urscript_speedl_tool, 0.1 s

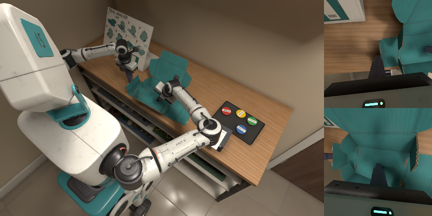R -42 885 660, -32 88 35, 74 46 -49, 0. L -218 848 783, 1 100 -1, 82 -1 -57, 0. Base. Camera 1701, -2 83 56, 100 2 0

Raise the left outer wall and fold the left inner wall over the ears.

speedl(in_tool([0.012, -0.048, -0.064, 0.00, 0.00, 0.00]), a=5) # right
rq_move(255) # right
speedl(in_tool([-0.003, -0.146, 0.059, -0.35, 0.00, 0.00]), a=5) # left
rq_move(254) # left
set_base([0.000, 0.000, 0.00])
